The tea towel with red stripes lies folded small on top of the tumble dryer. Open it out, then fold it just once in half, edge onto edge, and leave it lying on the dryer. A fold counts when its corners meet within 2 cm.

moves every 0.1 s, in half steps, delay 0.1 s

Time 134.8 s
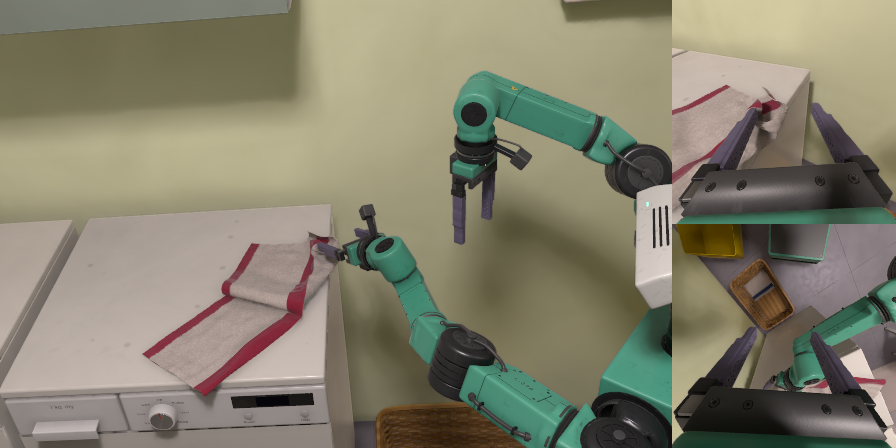C534 R539690517500600500436500423080e605660509 L476727571454536581587500549079e525705451

L458462415483488489500
L458468413483488489500
L457470411483486489500
L455478412484488489500
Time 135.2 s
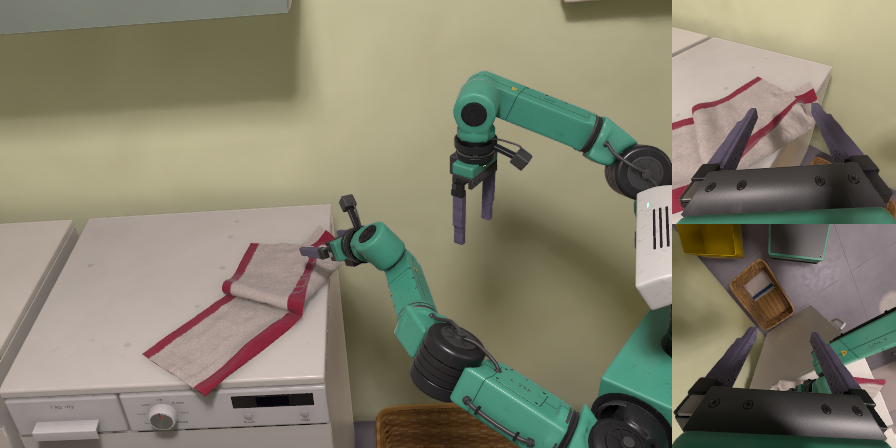C534 R539690517500600500436500423080e605661509 L468719556451547574583499556079e518693439

L450490414482492489500
L446500415483496489500
L446508415485498488500e487494468
L447510419485498488500e492496475
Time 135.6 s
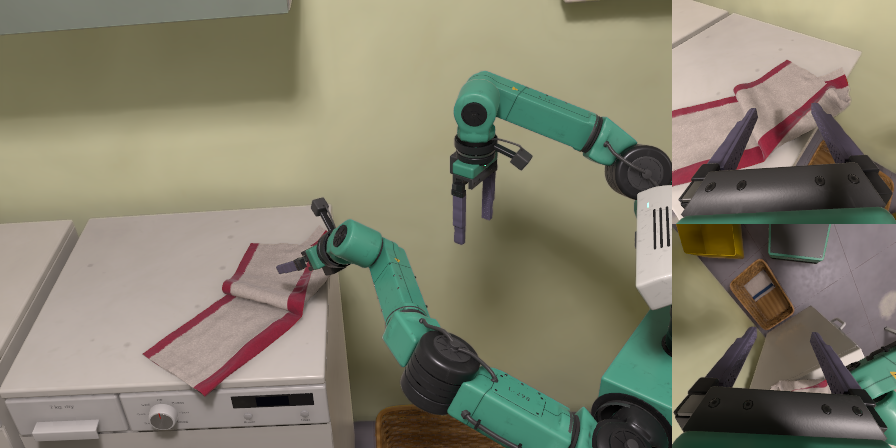C534 R539690517500600500436500423080e605661509 L456716536451560563579499562079e515689429

L452508426486498490500
L459508436487500492500
L467508446489500493500
L476504462
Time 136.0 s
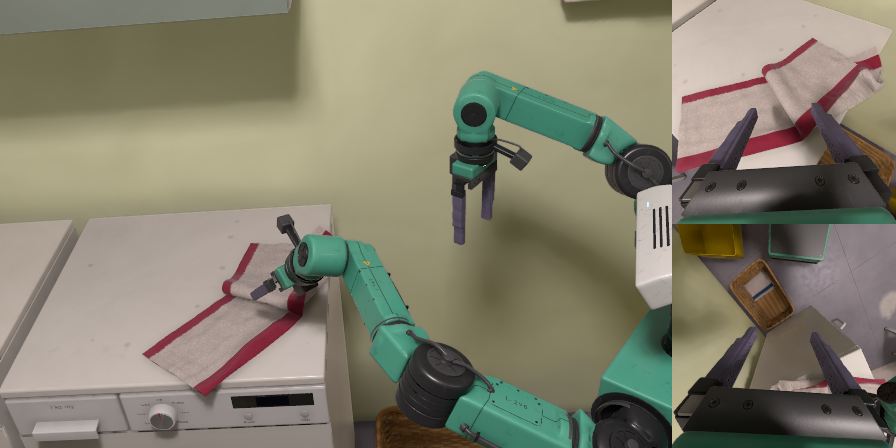C534 R539690517500600500436500423080e605660509 L445718520456569557579499562079e513688424

L492500482497498499500
L501498496
hold
hold
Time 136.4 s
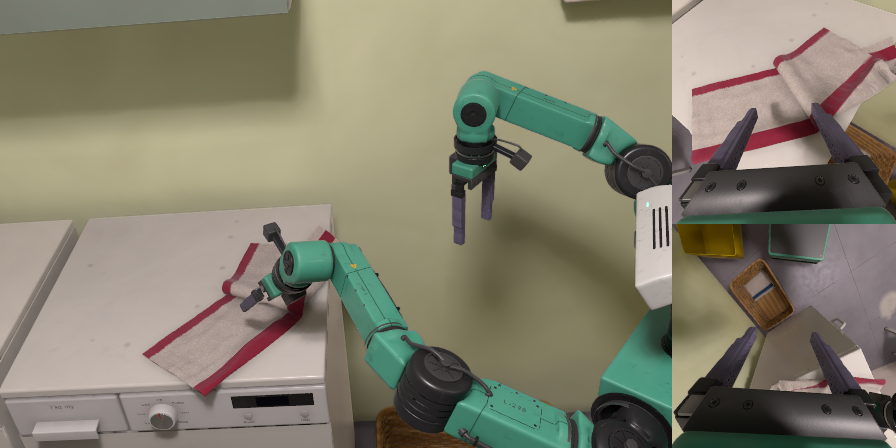C534 R539690517500600500436500423080e605660509 L442719515457572555578499562079e512689424

hold
hold
L503498501
hold
hold
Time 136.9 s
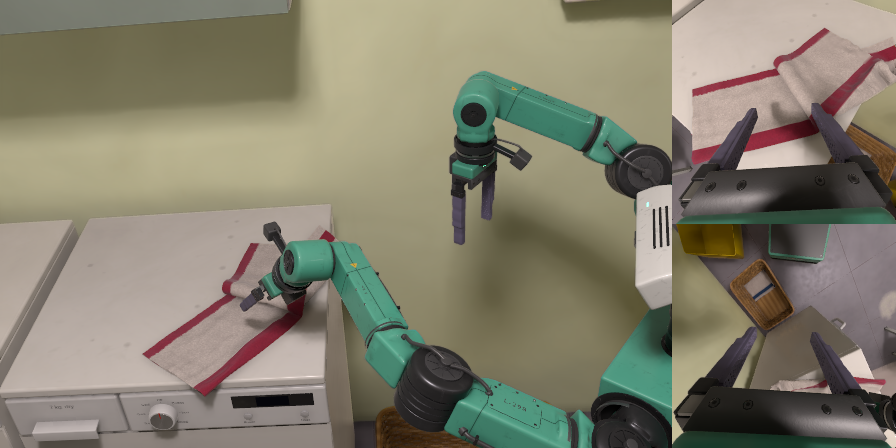C534 R539690517500600500436500423080e605660509 L442719515457572554578500563079e512689424

hold
L494518494508506506500
L485538486517512511500
L481550481522514514500e478532434
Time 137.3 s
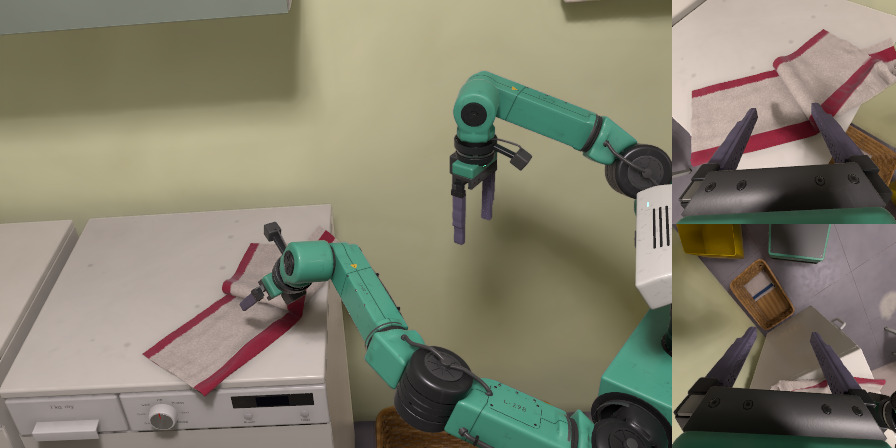C534 R539690517500600500436500423080e605660509 L441720516456570556579500561079e511690422

L483548482522514516500
L489544487517512513500
L495536491513510508500
L498528494
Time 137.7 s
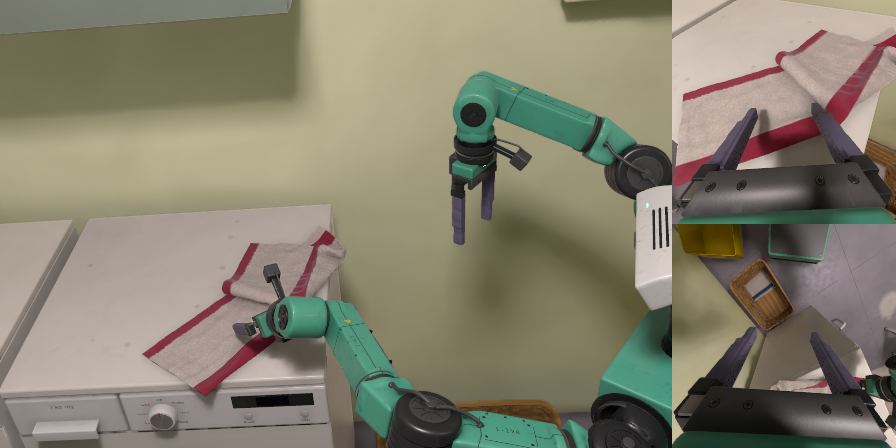C534 R539690517500600500436500423080e605660509 L437731512456557570585500553079e507697409

L499522498503500503500
L496510508501492504500
L492502513501484504500
L491500518503480503500
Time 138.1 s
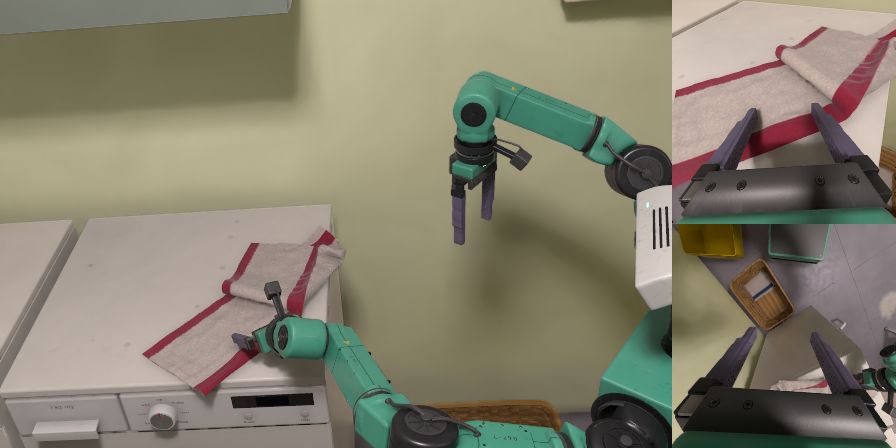C534 R539690517500600500436500423080e605660509 L436736512454553572585500553079e507700408

L489500518503478503500
L487500519503478503500
L487500517504478505500
L489500516504478505500
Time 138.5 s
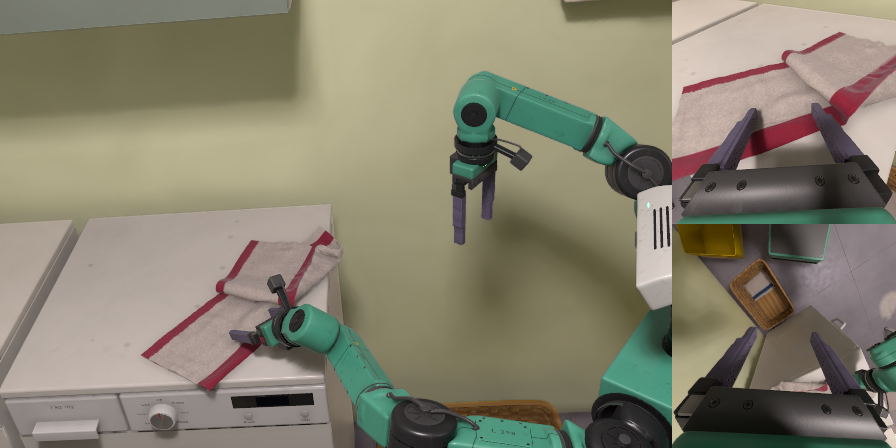C534 R539690517500600500436500423080e605660509 L433736516443550565576500565079e507702413

L489500516503478503500
L487500517501478504500
L487500517502478506500
L489500516502478506500
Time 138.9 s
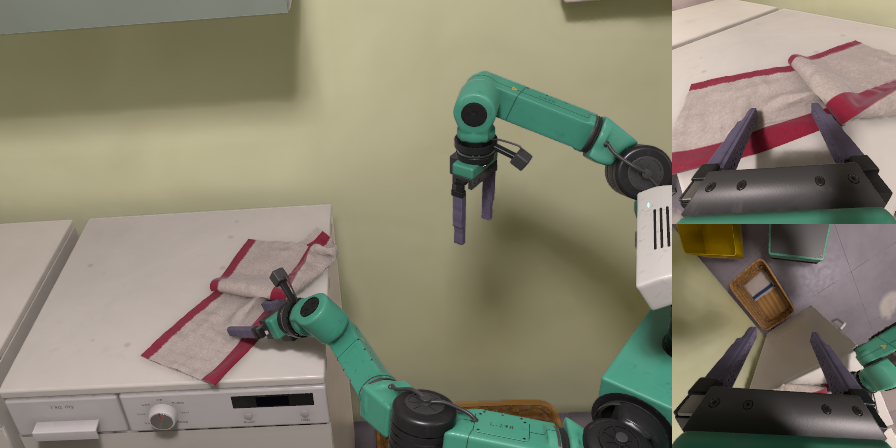C534 R539690517500600500436500423080e605660509 L431735520433547557565501576079e508705421

L491500516503478503500
L489502517503478503500
L488500515501478504500
L488500515501478504500
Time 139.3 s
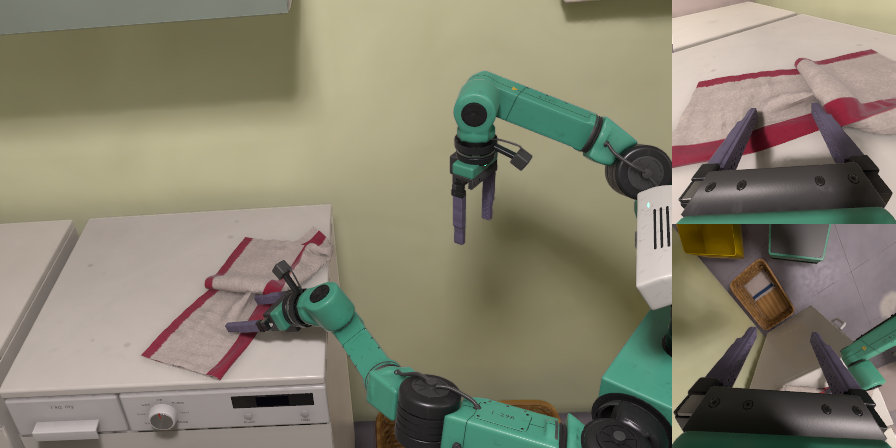C534 R539690517500600500436500423080e605660509 L428735523423544547552500585079e511708431

L491496511501480504500
L494468500501488504500
L492436484
L486424458501504502500
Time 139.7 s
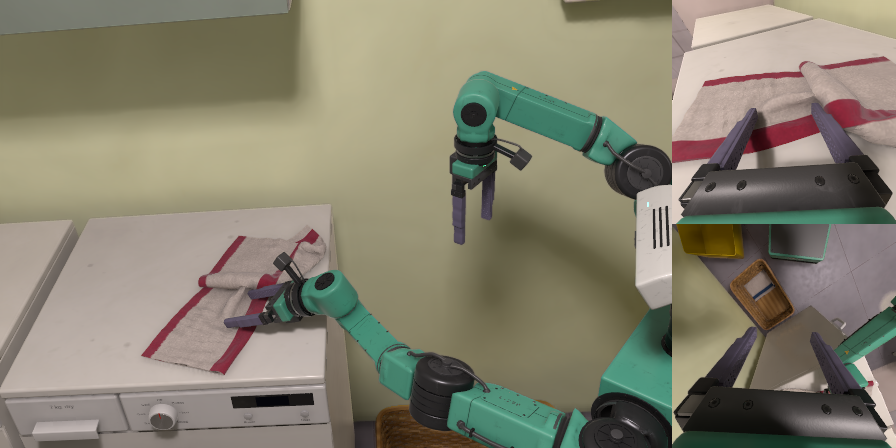C534 R539690517500600500436500423080e605660509 L426734526417541538541501591079e517710441

L482432441502510499500
L479448439502512499500e469468428
L481462449500510500500e482474447
L490478472
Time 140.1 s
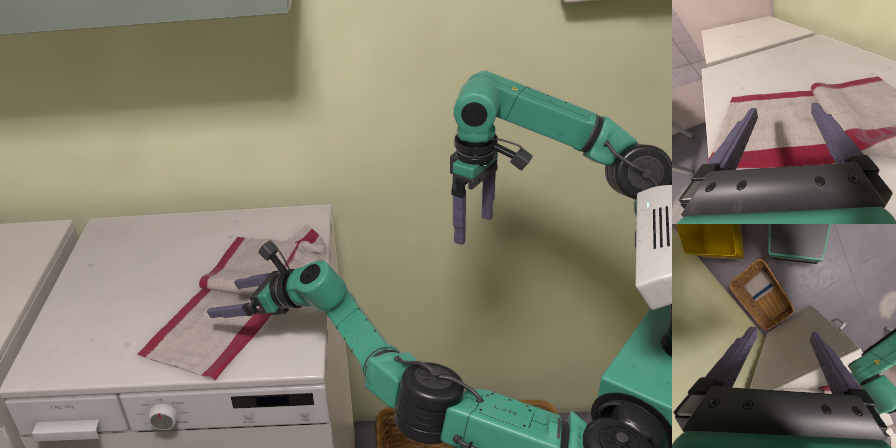C534 R539690517500600500436500423080e605660509 L422720516419541542546500589079e511702428

hold
hold
hold
L506520519500510500485
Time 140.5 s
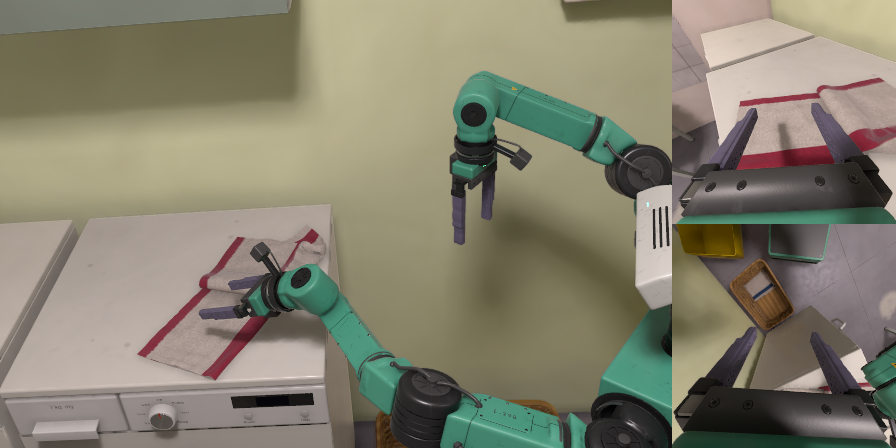C534 R539690517500600500436500423080e605660509 L420717513420541544548500588079e510700425

L512540540501518502500
L513552551503522501500
L513552551503522503500
L510548537501518502500
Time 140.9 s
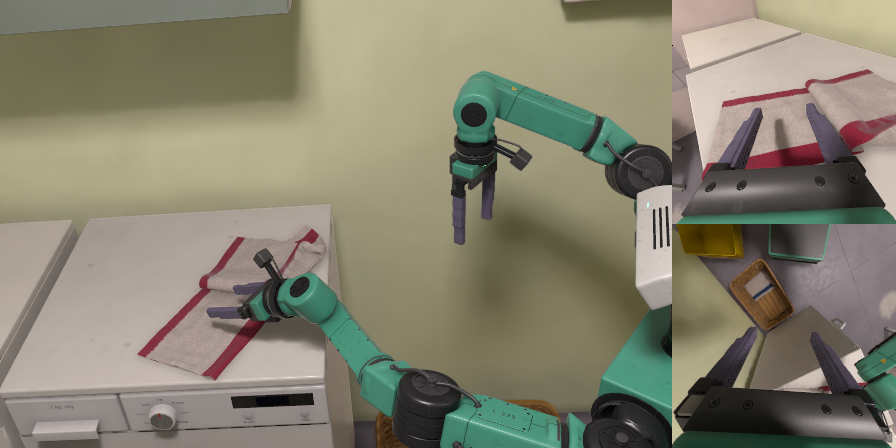C534 R539690517500600500436500423080e605660509 L421725520425540552557500582064e510704428

L508542523501514502500
L506532511
L504526501500504500500
L508514487499500496500
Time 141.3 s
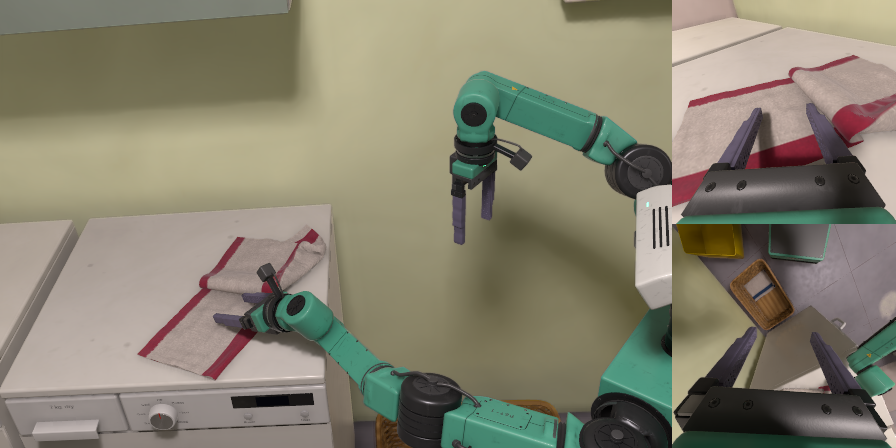C534 R539690517500600500436500423080e605660509 L422734526430539560565500576064e512710432

L512502468496494493500
L517502452492492490500
L519502443489490487500
L521502438489488485500
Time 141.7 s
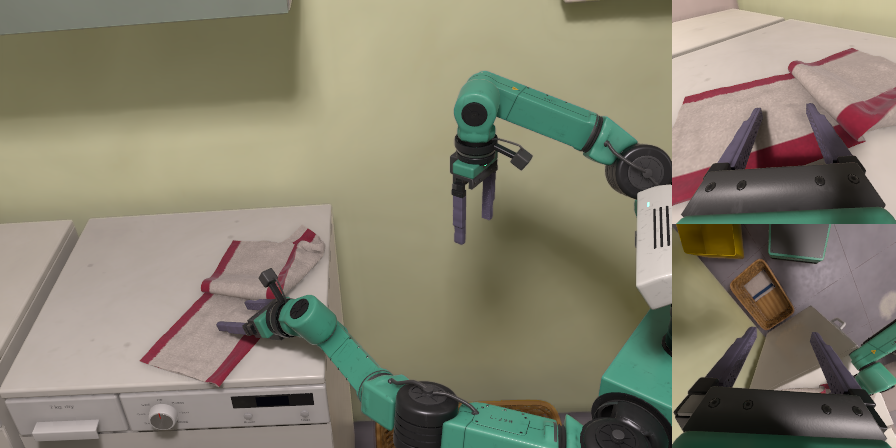C534 R539690517500600500436500423080e605660509 L424735521430543557563500577064e509708425

L521502438489488485500
L521502438488484483500
L521502438490480482500
L522502440490478484500
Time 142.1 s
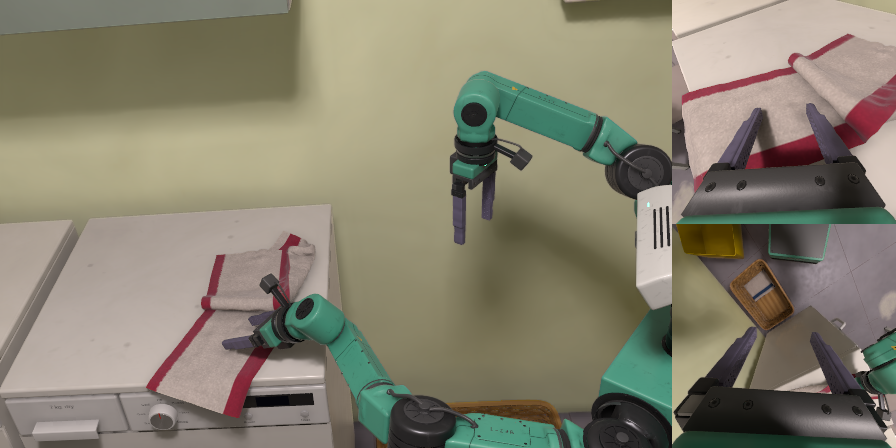C534 R539690517500600500436500423080e605660509 L428736508431554547556500583064e507703415

L521502442490478484500
L517502450493482485500e501484485
L514502459494486487500e502484489
L509502476496490493500
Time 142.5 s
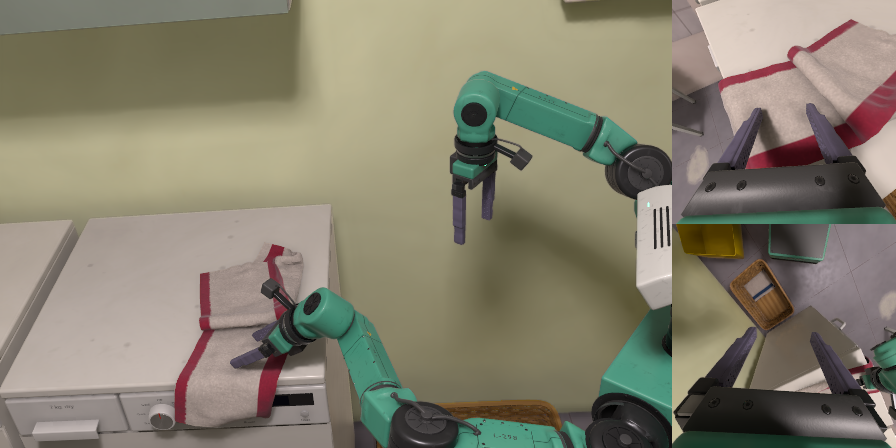C534 R539690517500600500436500423080e605660509 L432736496431564534543500590064e507700409

hold
L502502499
hold
hold
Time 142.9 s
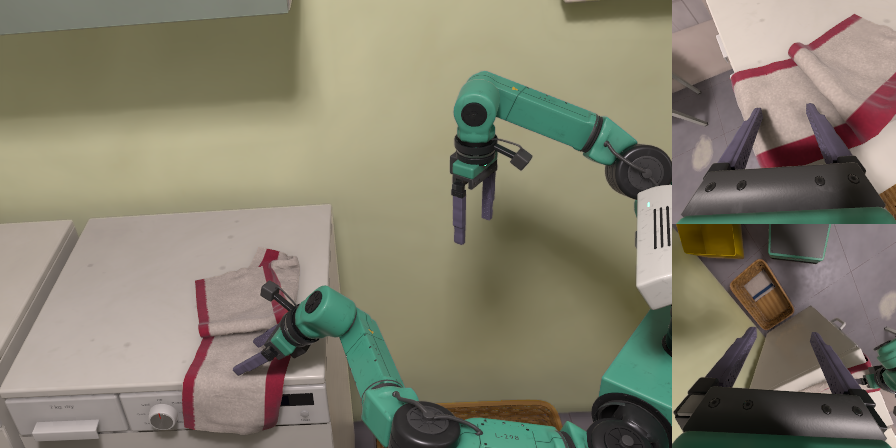C534 R539690517500600500436500423080e605660509 L433736493431566529539500592064e507699408

hold
hold
hold
hold
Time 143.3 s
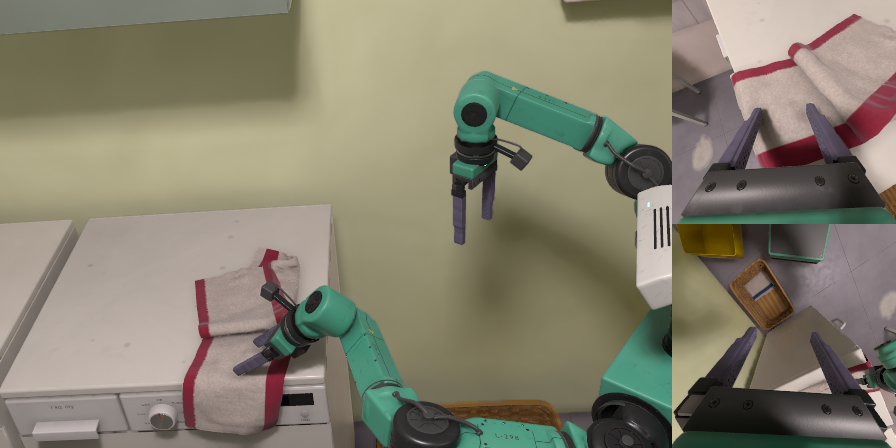C534 R539690517500600500436500423080e605660509 L433736493431567529539500592064e507699408

hold
hold
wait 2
L501470504499500498515
L505440509500502500500
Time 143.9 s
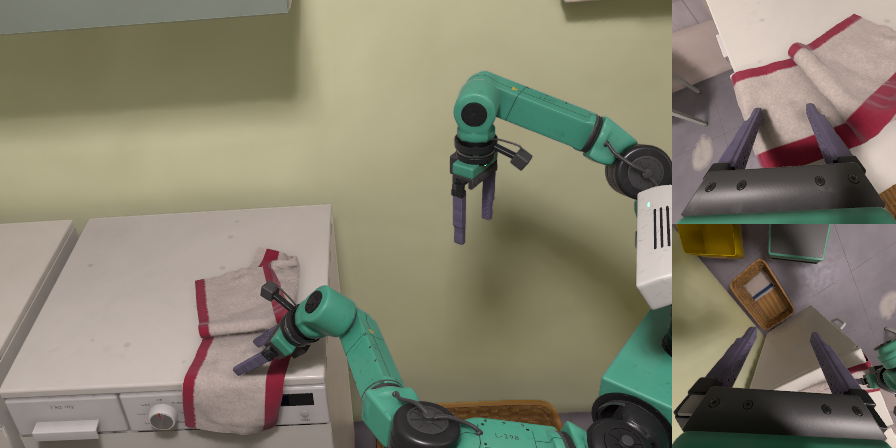C534 R539690517500600500436500423080e605660509 L433736493432567529539500592064e507699408

L514442529506512511500
L526466550513520519500
L529484562514526523500
L533494565514526523500
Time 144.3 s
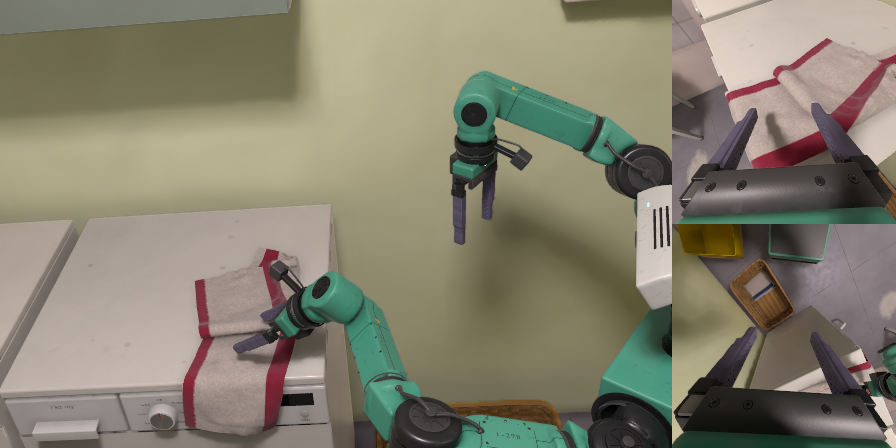C534 R539690517500600500436500423080e605660509 L437726500430559539548499588079e507697408

L532504563513526521500
L530514557512524517500
L522530541508518510500
L515542525503512503500
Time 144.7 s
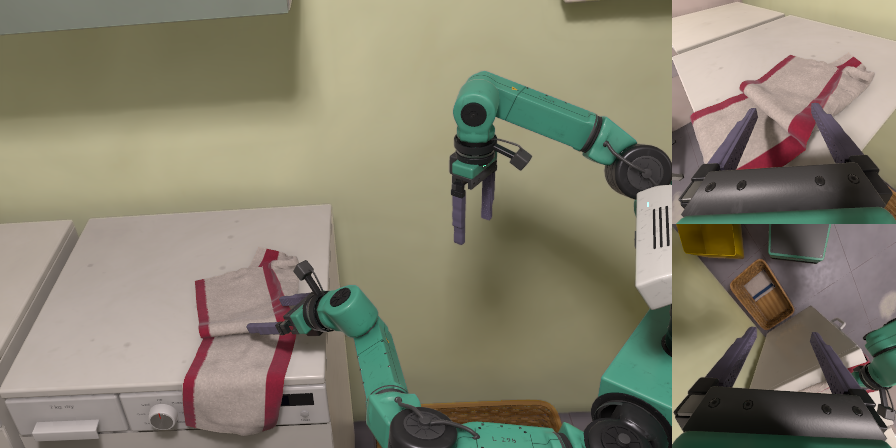C534 R539690517500600500436500423080e605660509 L443728513431545556563499578079e506702408

L508540510
L504530505
L496514512
L492504526
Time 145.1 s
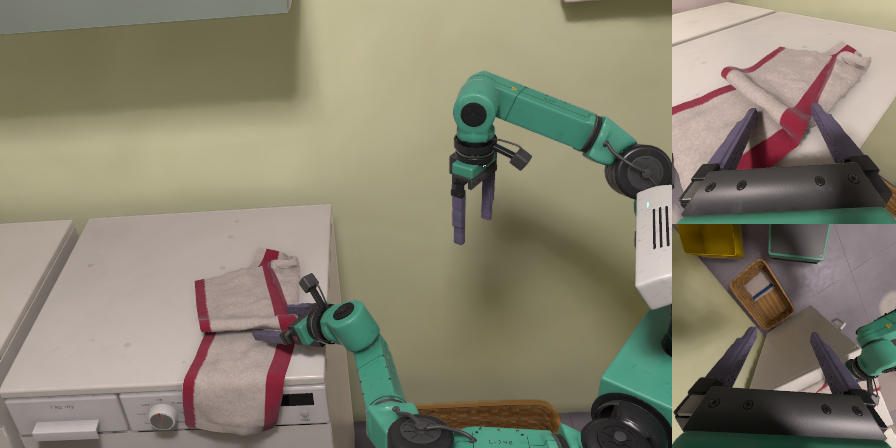C534 R539690517500600500436500423080e605660509 L444735516433544559566500575079e506706409

L488504540500500500500
L484504546
L483506548
L483506548
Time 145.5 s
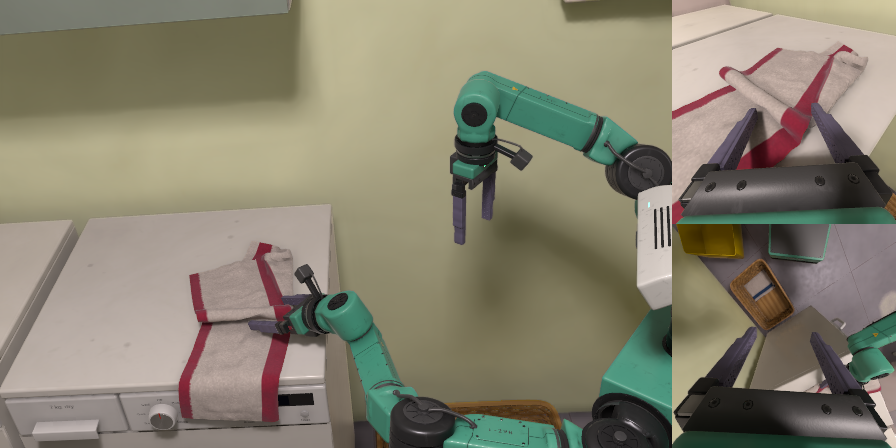C534 R539690517500600500436500423080e605660509 L440736524432544559566500575079e507707418

L484506548503500501500
L485506549504500505500
L483506550506500504500
L484506548506500504500
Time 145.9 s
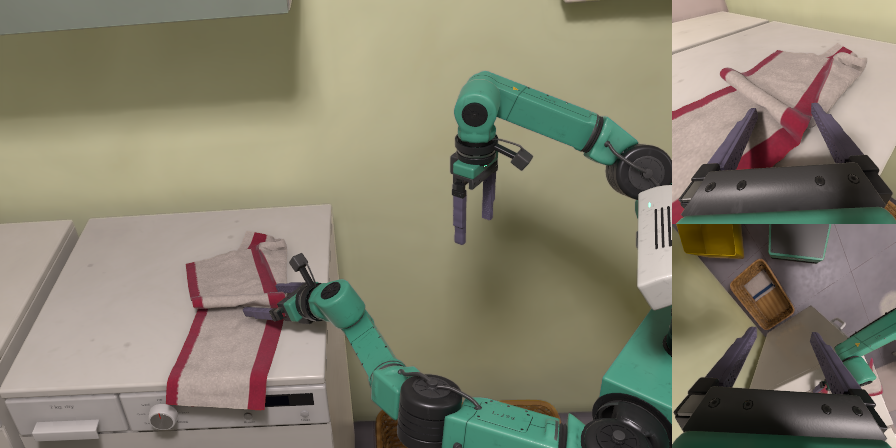C534 R539690517500600500436500423080e605660509 L437735534431541560566500575079e511709431

L486506541504500505500
L491506530503500503500
L497506516503500501500
hold
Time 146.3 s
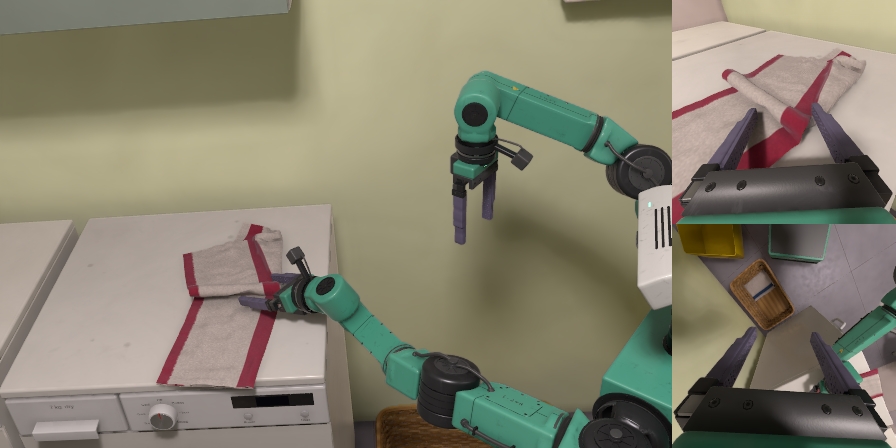C534 R540690517500600500436500423080e605660509 L434735542430537561566500575079e520713445

L502506499
hold
hold
hold
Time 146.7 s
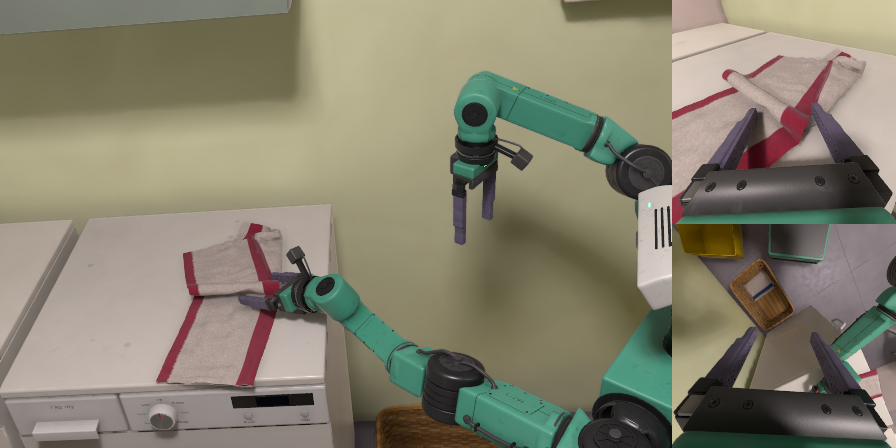C534 R539690517500600500436500423080e605660509 L434735542430536561566500575079e522714447

L503478484
L501452466499496498500
L482442434499488498500e455452429
L465452410499482496500
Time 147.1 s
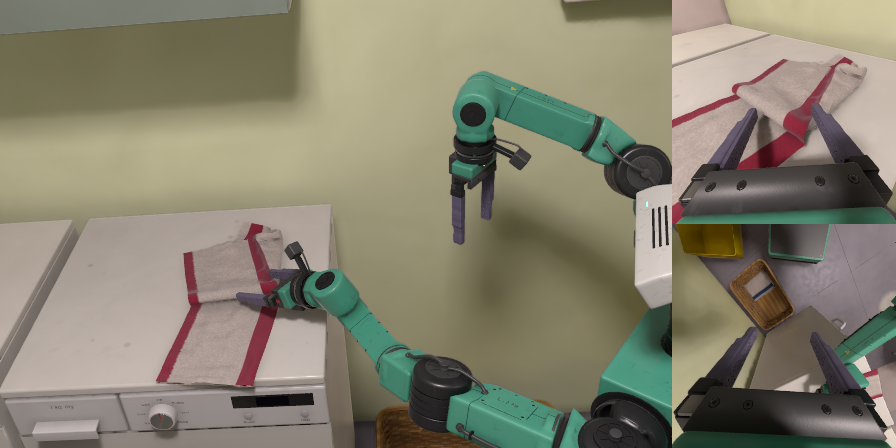C534 R539690517500600500436500423080e605660509 L433730538429537560564500577079e517711441

L453466400496478495500
L448476402496478495500
L444484403496480495500
L442490404497480497500
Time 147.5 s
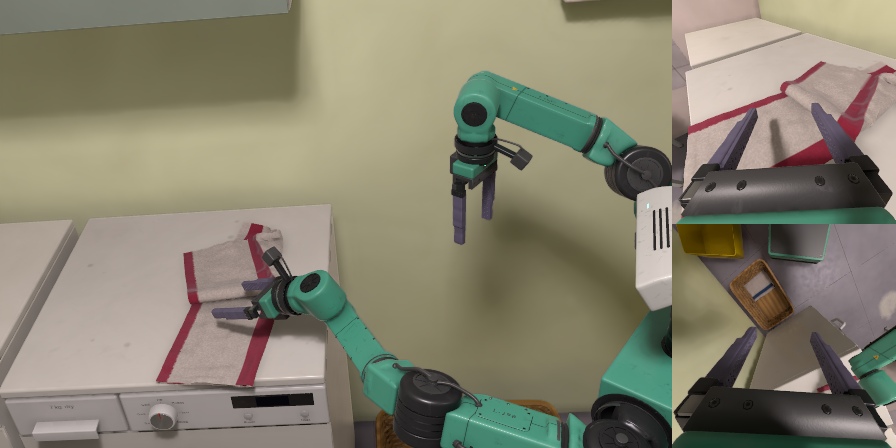C534 R539690517500600500436500423080e605661509 L422724518422540547551500586079e510704428

L443500405499480496500
L441510408499482496500
L443514414497484497500
L448514421497486499500
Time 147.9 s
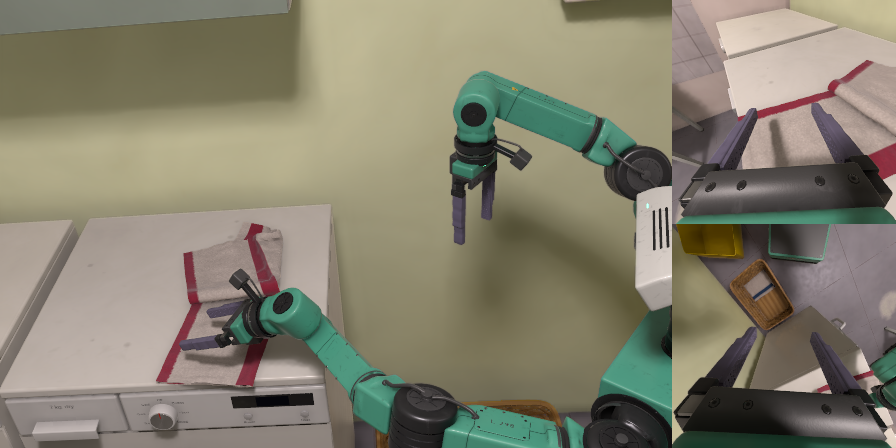C534 R539690517500600500436500423080e605661509 L409725498417543536540500592079e508704421

L459510434499490498500
L467508448499492498500
L483502470
L497498491500498500500
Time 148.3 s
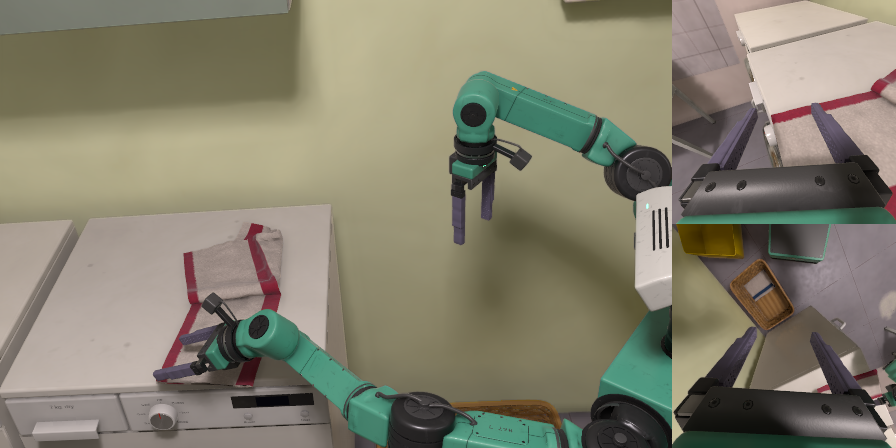C534 R539690517500600500436500423080e605661509 L400727485416545530533500594079e507705419

L504496499
hold
hold
hold
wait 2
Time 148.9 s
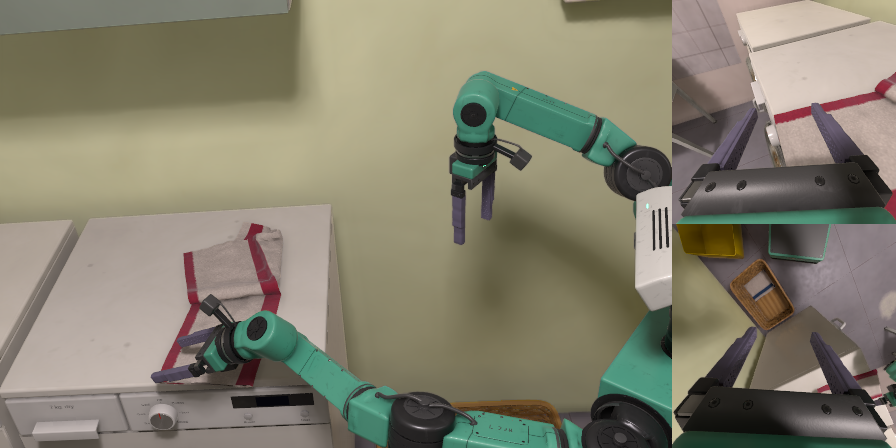C534 R539690517500600500436500423080e605661509 L400727485415545529533500595079e507705419

hold
L506498500
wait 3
L504498499500500500460
L504498499500500500460
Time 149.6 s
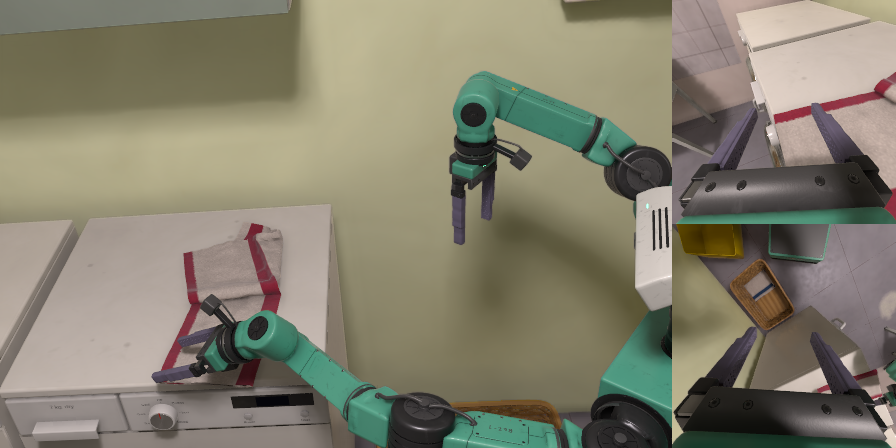C534 R539690517500600500436500423080e605661509 L400727485415545529533500595079e507705418

L504498499500500500460
L504496499500500500467
hold
hold
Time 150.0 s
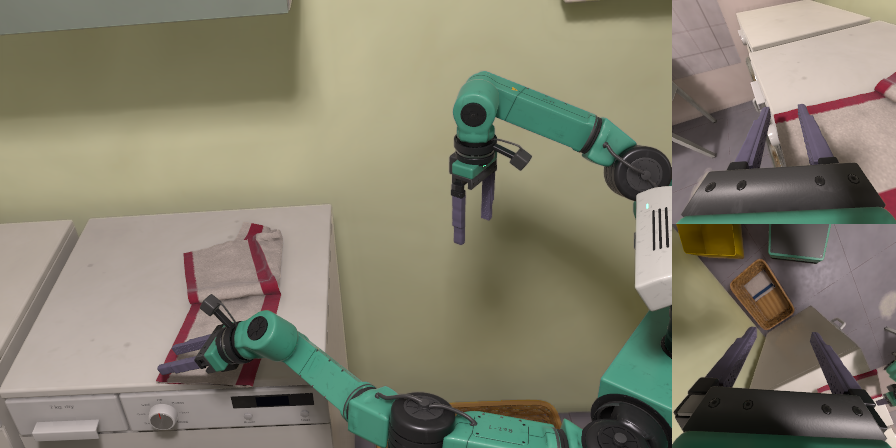C534 R539690517500600500436500423080e605661509 L400727485416545529533500595027e507705418

hold
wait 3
L499506496501496504500
L488518489503490508500
L483528489501490510500
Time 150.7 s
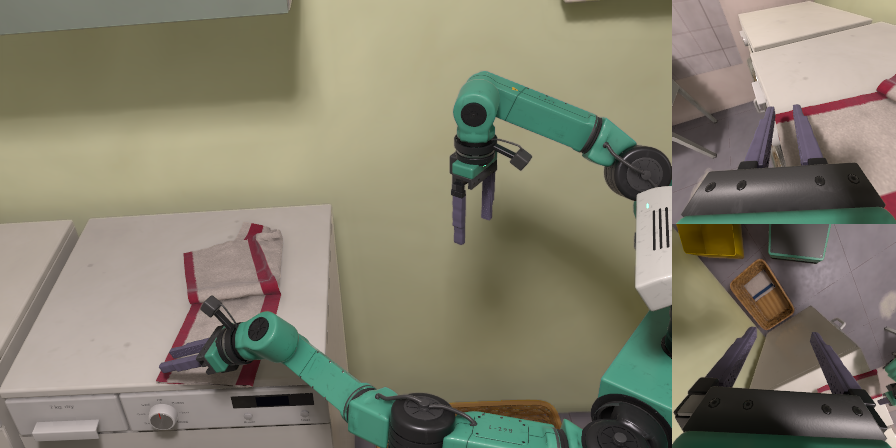C534 R539690517500600500436500423080e605661509 L400728484414543528531500595025e507706419

L488530489501492508500
L496524493
L501518496501498502500
L503512497
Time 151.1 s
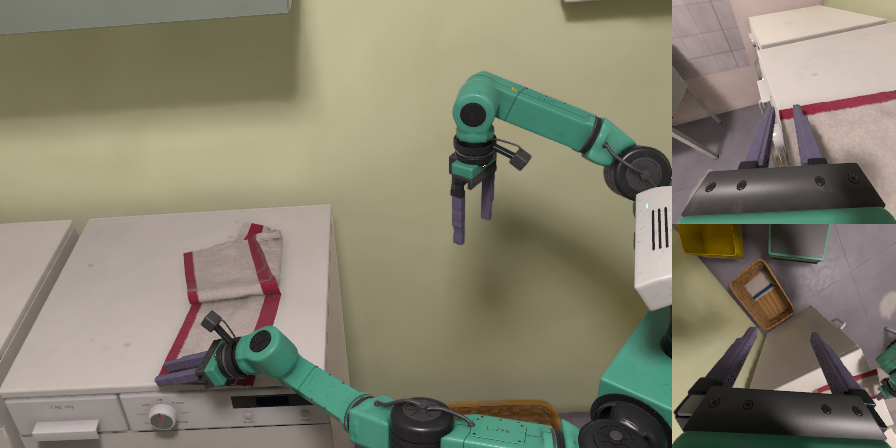C534 R539690517500600500436500423080e605661509 L397734483411539524526500597025e508711421

hold
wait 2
L504498499500500500474
L504500499502500499500
hold
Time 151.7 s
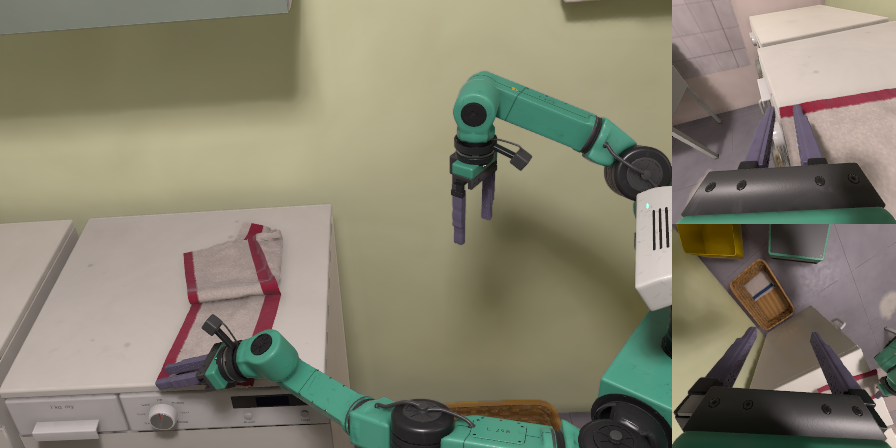C534 R539690517500600500436500423080e605661509 L397735482411539523526500597025e508712421

L506496500
L511484502e497484497
L517468507
L527452510
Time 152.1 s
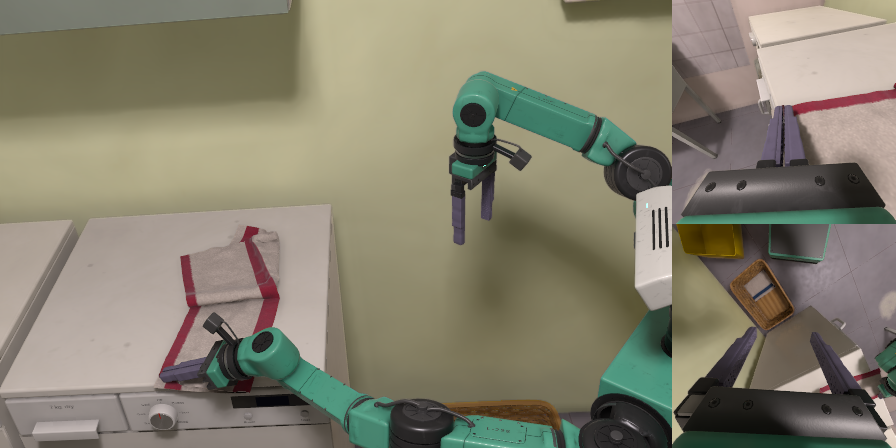C534 R539690517500600500436500423080e605661509 L398734483411539524526499597001e508710420

L530446513
L520462510
L510486505
hold
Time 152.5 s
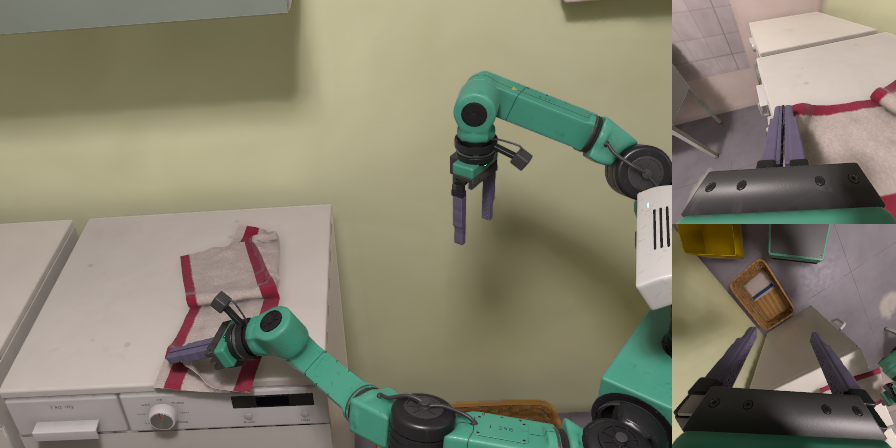C534 R539690517500600500436500423080e605660509 L402725485411539524526499597001e507705418

hold
hold
hold
L522468507498502501500
L541440516497504499500
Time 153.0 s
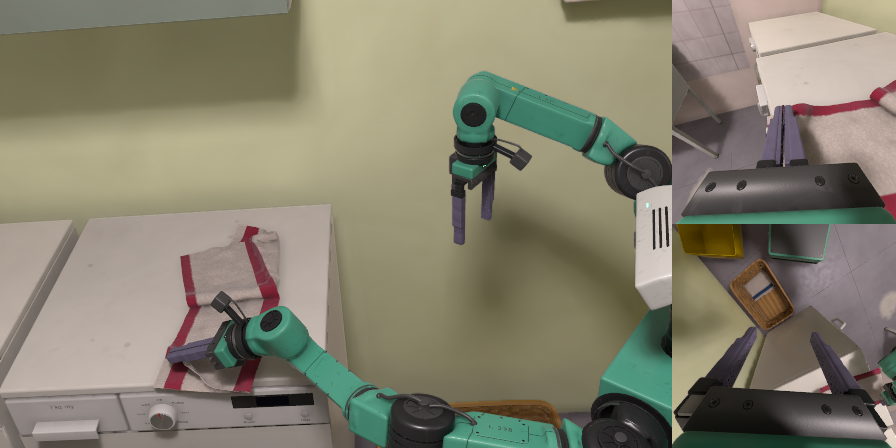C534 R539690517500600500436500423080e605660509 L402726485411539524526499597001e507705418

L559426518498504494500
L570428521497504491500
L579434522496504487500
L585442522494504481500
